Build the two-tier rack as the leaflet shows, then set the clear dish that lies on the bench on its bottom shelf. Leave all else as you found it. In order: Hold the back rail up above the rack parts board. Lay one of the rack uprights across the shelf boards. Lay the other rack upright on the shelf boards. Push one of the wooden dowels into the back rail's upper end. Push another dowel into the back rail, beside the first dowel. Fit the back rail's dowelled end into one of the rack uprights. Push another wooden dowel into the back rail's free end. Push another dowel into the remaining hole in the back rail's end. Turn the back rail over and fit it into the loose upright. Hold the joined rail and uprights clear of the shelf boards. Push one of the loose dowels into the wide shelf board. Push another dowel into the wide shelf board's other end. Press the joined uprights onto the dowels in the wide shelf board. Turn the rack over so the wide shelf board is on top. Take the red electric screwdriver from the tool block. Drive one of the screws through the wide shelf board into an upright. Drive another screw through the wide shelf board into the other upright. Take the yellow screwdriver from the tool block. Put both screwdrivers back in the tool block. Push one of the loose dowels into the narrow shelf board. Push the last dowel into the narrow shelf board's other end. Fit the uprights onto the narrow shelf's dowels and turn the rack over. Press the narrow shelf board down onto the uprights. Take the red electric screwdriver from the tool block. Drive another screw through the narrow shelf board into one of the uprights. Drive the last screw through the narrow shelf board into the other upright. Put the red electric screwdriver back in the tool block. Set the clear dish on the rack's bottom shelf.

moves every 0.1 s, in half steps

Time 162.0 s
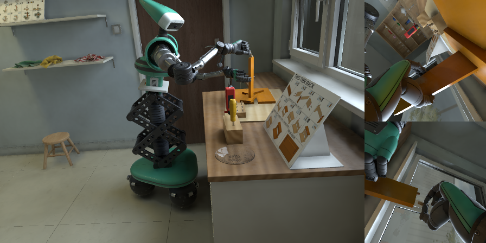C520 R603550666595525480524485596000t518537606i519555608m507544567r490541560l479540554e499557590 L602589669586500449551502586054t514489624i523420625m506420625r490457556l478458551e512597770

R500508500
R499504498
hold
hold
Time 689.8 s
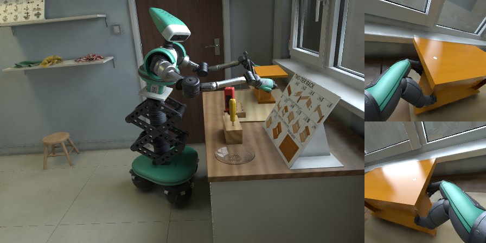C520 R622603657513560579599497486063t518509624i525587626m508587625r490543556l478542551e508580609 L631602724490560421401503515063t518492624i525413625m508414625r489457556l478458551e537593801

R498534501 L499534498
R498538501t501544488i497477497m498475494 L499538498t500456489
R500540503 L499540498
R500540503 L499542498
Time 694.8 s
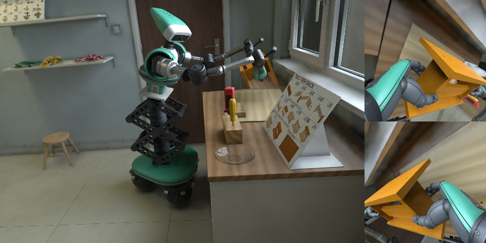C520 R608577660489513599544589493063t522510625i522588625m505587625r490543556l478542551e518564613 L618576726461513409456411506063t523491624i523412625m505414625r489457556l478458551e548577795

R471500505511512532500e486498486 L470500504499488534500
R468498505508512532500 L470498504499488534500
R468498505508512532500 L470498504502488534500t500457488i499527496
R468498505508512532500t499543489i500476498m500476495 L468498505502490534500
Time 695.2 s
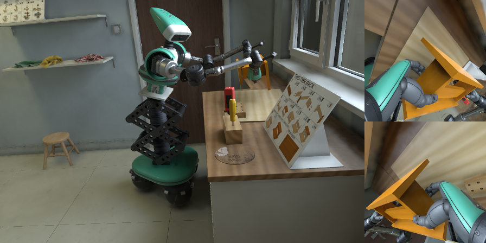C520 R603577661496504600520598497063t522510625i523588625m505587625r490543556l478542551e514564609 L613576727467504406479402503063t523491624i523412625m505414625r489457556l478458551e546578798

R468498505506512533500 L470498504502490534500t500458489m500521495
R470496504506512533500 L470498504504488533500
R470496504506512533500 L471496505504488533500t499458490i500526497
R468496505505512532500 L469494507504488533500
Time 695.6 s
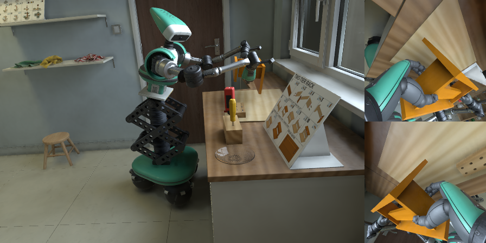C520 R597577662504500600495600501063t522510625i523589625m505587625r490543556l478542551e511565607 L608577728475500403505400499063t523491624i523412625m505414625r489457556l478458551e545580800

R468496505505512532500t498542489 L468496505505488532500
R468496505504512533500 L468496505506488533500
R470496504502512534500 L471494505506490533500
R470494504501512533500 L471494505508490532500t498457489
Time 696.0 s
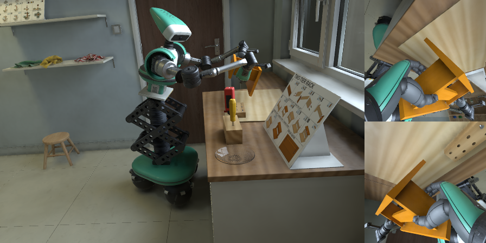C520 R591577663514500599470595504063t522510625i524589625m505587625r490543556l478542551e508565604 L602576729483500402530405495063t523491624i524412625m505414625r489457556l478458551e543581803

R470494504501512533500 L471494505508488532500
R470494504501512533500 L471494505508488532500
R471496503501510533500 L474494506508490532500
R471496503499510534500t497542489 L475494504511490532500
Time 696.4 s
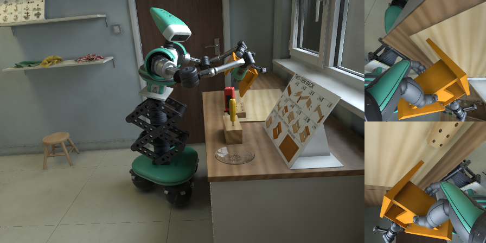C520 R586577664521504598448585508063t522510625i524588625m505587625r490543556l478542551e506565602 L597577730490504401552415491063t522491624i525412625m505414625r489457556l478458551e541582805

R474496503499510534500 L475494504511490532500
R474494503499510534500 L475494504511490532500e496492514
R474496503498510535500 L475496504511490532500e495488517
R477496503498510535500 L478496505512490531500e497490513
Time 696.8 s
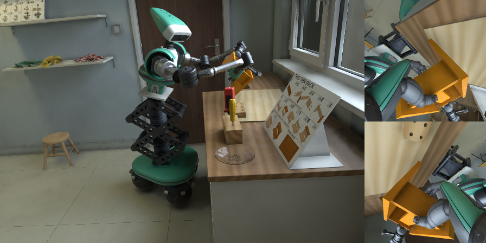C520 R581578664526512596428569511063t520510625i524588625m505587625r490543556l478542551e504564601 L592577730495512401572431488063t522491624i525412625m505413625r489457556l478458551e541580808

R478496502496510534500 L479498506512492531500
R478498502495508535500 L481500505514492533500
R481500502495508535500e503490500 L483500504514492533500
R483502501495506535500 L483500504514494533500
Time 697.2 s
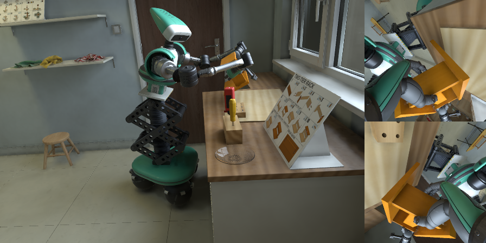C520 R577579665527522594413548513063t519510625i525588625m505587625r490543556l478542551e505563601 L588578731496521402586452486063t521491624i525412625m505413625r489457556l478458551e541579808

R484500500495506535500 L484500503515494532500
R486500501495506535500t500542489i498477498m500476495 L487502503516494533500
R488502502495506535500 L490502503515494532500
R490504500496506534500 L491504502514496530500
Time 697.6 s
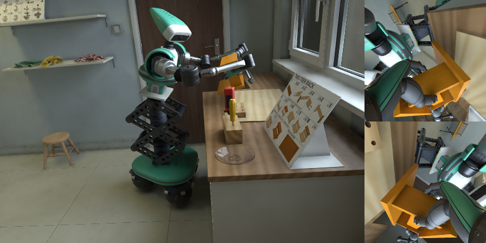C520 R575580666522532592404525515063t519509625i525588626m506587625r490543556l478542551e507563603 L586580731493531405595475485063t521491624i526413625m505413625r489457556l478458551e542579806

R492506499497504531500t501541490 L493506503515498529500t500458490m500522496
R492510499494502528500 L493510503514498527500e506488498
R494516499494502525500 L493514503512498524500t501459490i496525497m501520496e506486501
R497520500495502522500 L495520504511500520500t501459490i496524497m501519496e505494493
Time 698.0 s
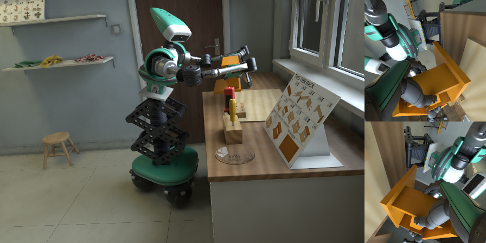C520 R574584666516539591401506515064t519509625i525588626m506587625r490543556l478542551e510564605 L585583731488538408599495485063t520491625i525413625m505415625r489457556l478458551e543577805

R499524498497502518500t503541490i497479498m499477496 L497524503510502515500t502460491m501518496e504502489
R499530498 L498530501
R499530498t504543489i498478498m500476495 L497532503
R499526498 L497528503
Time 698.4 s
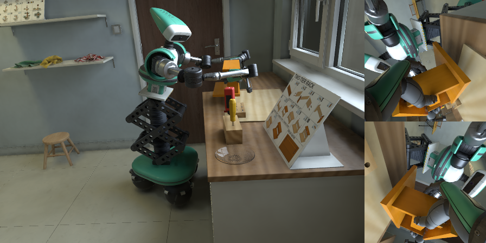C520 R574591666514540591401500515064t519509625i524588626m506587625r490543556l478542551e511566607 L585590731485539409599500484063t520492625i524413625m505415625r489457556l478458550e543579804

R499516498 L497518503
R499506498 L497506503
hold
R496496498t504542490
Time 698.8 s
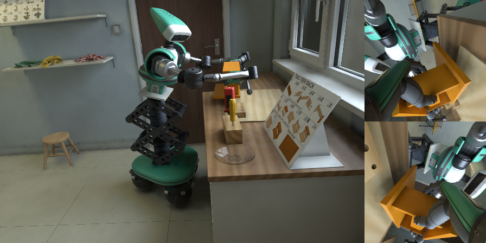C520 R574593666514540591401500515064t519509625i524588626m507587625r490543556l478542551e511567607 L585592731485539409599500484063t520492625i524413625m505415625r489457556l478458550e543580804

hold
L497496503
R499496498t505543489
R499510498497502500500t505544488i497477498m499476495 L497510503t503460491
R497526497 L496528501503500497500
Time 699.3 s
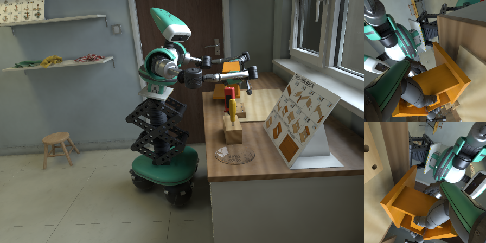C520 R574594666514540591401501515064t519509625i524588626m507587625r490543556l478542551e511568607 L585593732486540409599500484063t520492625i524413625m505415625r489457556l478458550e543580804

R497532497497502500500 L496534501
R497528497t505545487i498476497m499475495 L496530501
R496520498497504500500 L497520503503500497500
R496512498 L495514504
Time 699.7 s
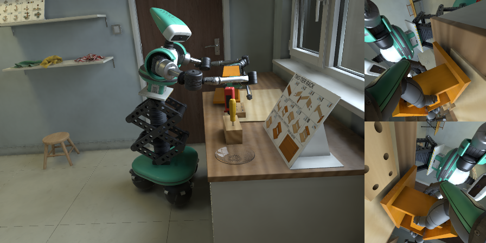C520 R573601666514540591401502515063t520509625i524588626m506587625r490543556l478542551e511570607 L585600731486539409599498484063t520492625i524413625m505415625r489457556l478458550e542583804

R499506498t506544488i498477498 L497508503
R500504497 L497506503
R500504497t506542489i498478498m499476496 L497504503
R497504497 L497504503
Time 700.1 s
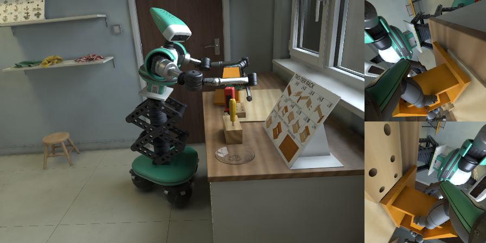C520 R574603666514540591401502515064t520509625i524588626m506587625r490543556l478542550e511571608 L585603731486539409599498484063t520492625i524413625m505415625r489457556l478458550e541584804

R497502497 L497502503t504460490
R497502497 L497502503
R497504497 L498504501
R497506497 L498504501t504459490i497524497
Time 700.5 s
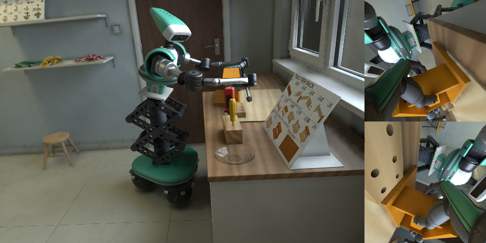C520 R573604666515540591401502515064t520509625i524588626m506587626r490543556l478542551e511571608 L585604731486539409599498484063t521492625i524413625m505415625r489457556l478458550e541584804

hold
R499506496497502503500
hold
hold
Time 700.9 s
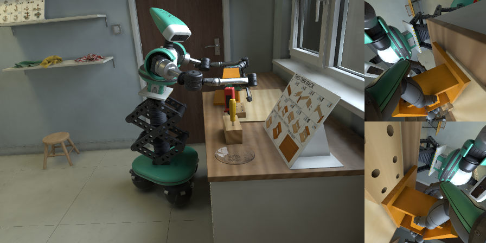C520 R573604666514540590401502515064t519509625i523587626m505587626r490543556l478542551e511571608 L585604731487539409599497485063t520492625i524413625m504415625r489457556l478458550e541584804

R499498498500500500500 L500498500500500500500
Rt508542489i498479498m499477495
hold
R499500498
R499498498500500500500 L500498500500500500500
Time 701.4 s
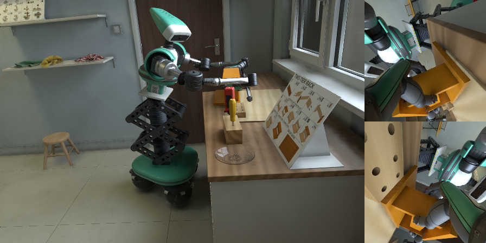C520 R573604666514540591401503514064t520509625i523588626m504587626r490543556l478542551e511571608 L585604731487538409599497485062t521491625i524413625m504415625r489457556l478458550e541584804

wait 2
R499498498
R500500500t504534493i499483499m500482497 Lt503467494i498520498m501515497
Rt502513499i500493500m500493499 Lt501487499i499508500m500506499
Rt500499500i500501500m500501500 Lt500501500i500499500m500499500
Ri500501500 Lt500501500i500499500m500499500
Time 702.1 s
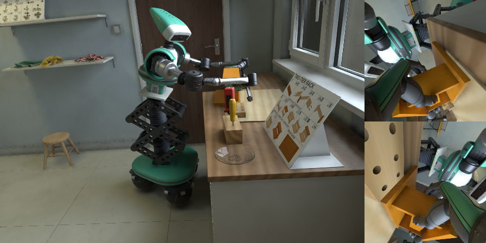C520 R573604666514539591401504513066t521507625i523589625m504588625r490543556l478542551e511571608 L585604731487538408599497485065t521493624i524412625m504414625r489457556l478458550e541584804

Rt501499500i500502500m500501500 Lt500501500i500498500m500499500
Rt501499500i500502500m500502500 Lt500501500i500498500m500498500
Rt500495499i500505500m500504500r500500501l500500501 Lt500504500i500496500m500495500r500501501l500500501
Rt497489499i500510500m501511500r500498504l500498504 Lt497510499i500491500m501489499r500502503l500502504
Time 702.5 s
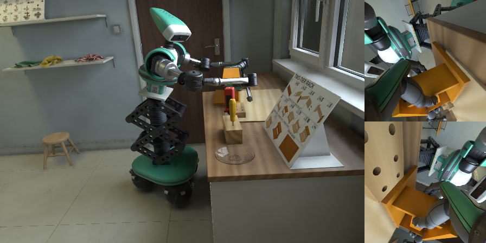C520 R574604666514539591401503514072t521505624i523592626m504591626r490543556l478542551e511571608 L585604731487538408599497485071t521495624i524408625m504411626r490457556l478458551e541584804

Rt495487500i500513499m501514500r500499503 Lt496513500i500490501m502486500r501503504
Rr500499506l501498506 Lt496510500i500493500r500501506l501502507
R497498500t497497500m501503500l501500505 Lt497504500i500496500m501497500r500501504l501501506
Rt498500500i500499501m501498500l501500506 Li500499500l501501506
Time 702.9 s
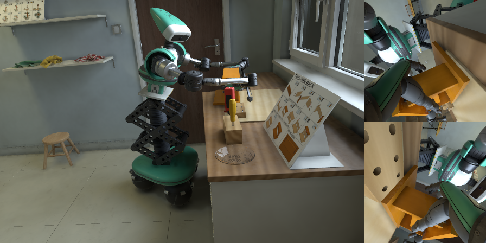C520 R574604666514539591401503514096t517492624i524605624m506604626r490541563l478539557e511571608 L585604731487538408599497485096t516509624i524398625m506398625r490459563l479461558e541584804

Ri500497501r500500502l501500505 L497498500t499499500i500501500r500500502l500500506
Ri500497501r500500502l501499505 Lr500500502l500500505
Lr500500502l500499504
Rr500499501 Ll500499502
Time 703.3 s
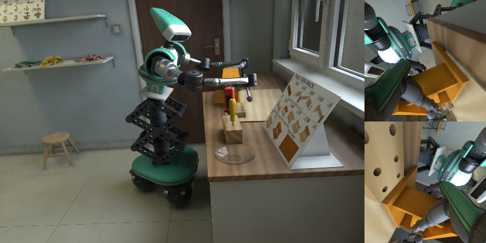C520 R574604666514539591401503514095t515492624i523602626m506602626r490541566l480538563e511571608 L585604732487538408599497485094t515507624i524399625m506399625r490460566l479461563e541584804

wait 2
Ll500500499
Rl500500499 Ll500500498
hold
Rl500500499
Rl500500498 Ll500500499
R496502488497506503500 L499500511506498501500
R493506475495510504500l499501498 L502502524507496502500l500500499
